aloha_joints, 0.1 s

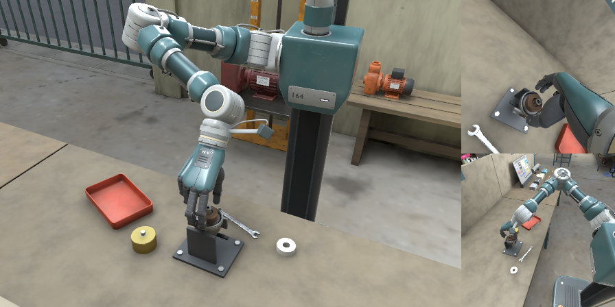R joints 115 40 -117 110 -113 64 -99, 574 -95 127, 0 0 -100, 100 -6 0, 63, tips 15 7 125, 24 86 125, 7 86 126, -10 40 66, -21 39 59. Torso joints 576. Camera 1126 169 686, -77 -30 -56, -37 93 1
[2.013, 0.698, -2.044, 1.923, -1.978, 1.111, -1.727, 0.66, 0.015, 0.007, 0.125, 0.024, 0.086, 0.125, 0.007, 0.086, 0.126, -0.010, 0.040, 0.066, -0.021, 0.039, 0.059, 0.576]

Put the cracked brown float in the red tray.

[2.008, 0.697, -2.046, 1.924, -1.985, 1.108, -1.721, 0.65, 0.015, 0.008, 0.125, 0.024, 0.085, 0.125, 0.007, 0.085, 0.126, -0.010, 0.040, 0.066, -0.021, 0.039, 0.059, 0.576]
